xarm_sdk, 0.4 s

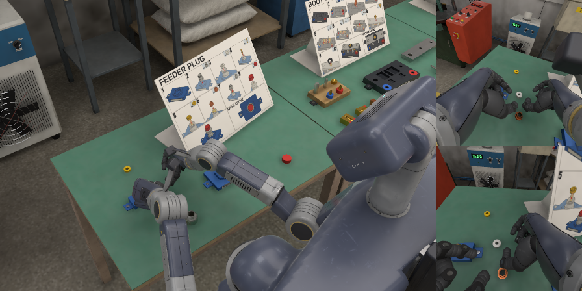R 648 96 40, 17 48 -86, 94 -33 0, 19, tips 17 23 106, 17 71 107, 6 44 74, -10 40 66, -22 39 60. L 594 149 84, 43 -57 -70, -80 -60 0, 11, tips 15 -28 124, 15 -66 126, 6 -43 74, -10 -40 66, -22 -39 60. Base. Camera -155 479 1051, 57 -42 -71, -59 -81 0
right.set_servo_cartesian([648.2, 95.7, 40.2, -179.9, -30.9, 70.4])
right.set_gripper_position(168)
right.move_thumb(16.7, 23.1, 106.2)
right.move_index(16.8, 70.7, 107.5)
right.move_middle(6.0, 43.6, 74.3)
right.move_ring(-10.0, 40.1, 65.9)
right.move_little(-21.7, 38.9, 60.0)
left.set_servo_cartesian([594.5, 148.8, 84.4, -179.8, -45.2, -53.3])
left.set_gripper_position(99)
left.move_thumb(15.1, -28.3, 124.3)
left.move_index(14.9, -65.5, 125.8)
left.move_middle(6.3, -43.4, 74.4)
left.move_ring(-10.0, -40.2, 66.3)
left.move_little(-21.6, -38.9, 60.0)
base.move(0.0, 0.0, 0.0)

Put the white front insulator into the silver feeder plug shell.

right.set_servo_cartesian([657.0, 117.6, 10.3, -179.9, -31.0, 70.4])
right.set_gripper_position(170)
right.move_thumb(16.7, 23.2, 106.4)
right.move_index(16.3, 70.5, 107.3)
right.move_middle(6.0, 43.6, 73.7)
right.move_ring(-10.1, 40.0, 66.0)
right.move_little(-21.5, 39.0, 60.1)
left.set_servo_cartesian([605.6, 210.4, 79.8, -180.0, -45.2, -50.2])
left.set_gripper_position(101)
left.move_thumb(15.3, -28.2, 124.3)
left.move_index(14.7, -65.4, 125.8)
left.move_middle(6.4, -43.6, 73.8)
left.move_ring(-10.2, -40.6, 66.2)
left.move_little(-21.0, -39.0, 59.8)
base.move(0.0, -0.1, 0.0)
